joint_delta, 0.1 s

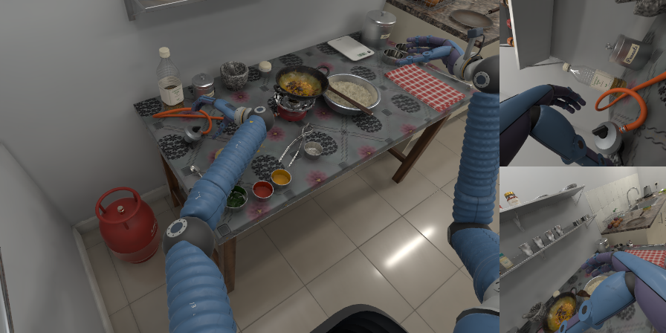R joints 18 43 37 127 40 -83 87, 597 -635 1198, 85 39 -35, 41 -91 -1, 116, tips 15 -27 139, 23 111 142, 6 111 142, -11 112 137. L joints 70 -11 -76 50 -15 -89 67, 950 -168 866, 44 54 -72, -81 -10 -58, 104, tips 15 18 141, 23 -101 142, 6 -101 142, -10 -102 137. Torso joints 345. Camera 188 191 1633, 51 -38 -77, -55 -83 5

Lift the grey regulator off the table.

R500500501500500500500500 L500500500500500500500499t500500500i500500500m500500500r500500500
